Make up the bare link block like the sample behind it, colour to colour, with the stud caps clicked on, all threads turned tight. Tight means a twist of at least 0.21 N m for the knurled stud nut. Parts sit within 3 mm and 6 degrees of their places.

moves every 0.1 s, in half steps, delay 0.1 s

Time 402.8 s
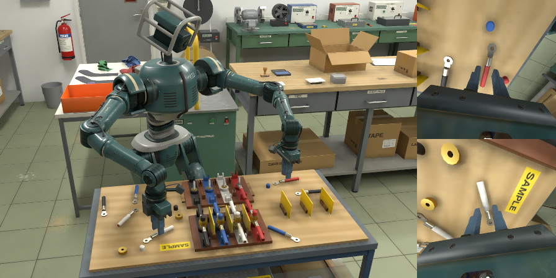C526 R454722517500600500564500423026e395652561 L577719603500600500469500595026e568654677

R500514500500500500482
hold
hold
hold
R501496501500502500500
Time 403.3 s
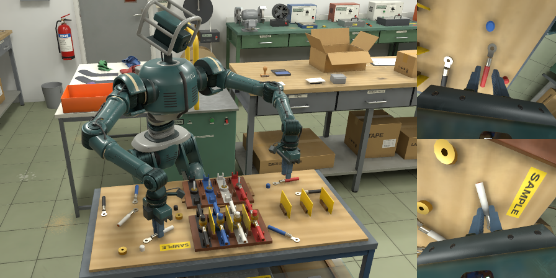C526 R455725517500600500564500423013e397653561 L577719603500600500469500595026e568654677

R506478506500508500500
R517456514500518500500
R543438536500540500500
R566430559500564500500e518470496
R580432573500580500500e531468494
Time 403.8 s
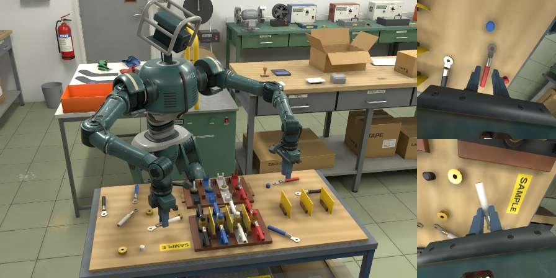C526 R463713524500600500538500408013e398648561 L577719603500600500469500595026e568654677

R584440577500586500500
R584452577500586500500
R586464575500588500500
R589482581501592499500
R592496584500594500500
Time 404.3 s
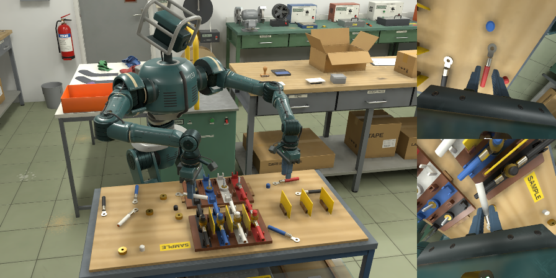C526 R484702543500600500467500406013e409644560 L577719603500600500469500595026e568654677

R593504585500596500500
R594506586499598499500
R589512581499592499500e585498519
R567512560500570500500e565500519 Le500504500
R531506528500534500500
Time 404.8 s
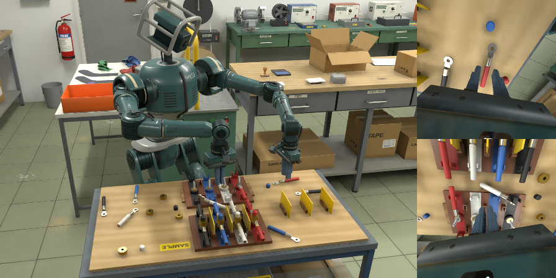C526 R508703566500600500407499463006e432645563 L577719603500600500469500595026e568654677

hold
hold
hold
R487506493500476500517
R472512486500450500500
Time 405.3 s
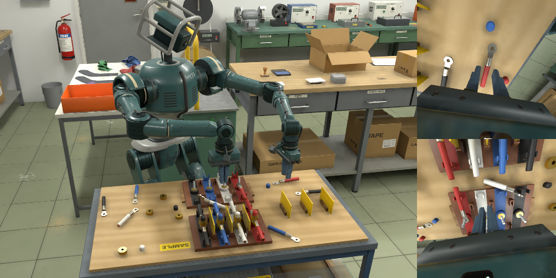C526 R509704567500600500407499464007e435645564 L577719603500600500469500595026e568654677

R457518478500428500500
R450520474500414500500
R449522472503408500500
R450520474503410500500
R459516479500428500500
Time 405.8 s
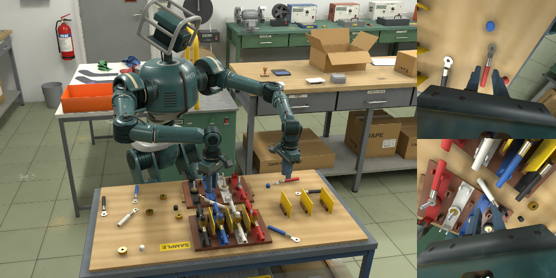C526 R498709561500600500451500413023e425647561 L577719603500600500469500595026e568654677

R472512486500452500500
R487506493500476500500
R497502497500492500500
hold
hold
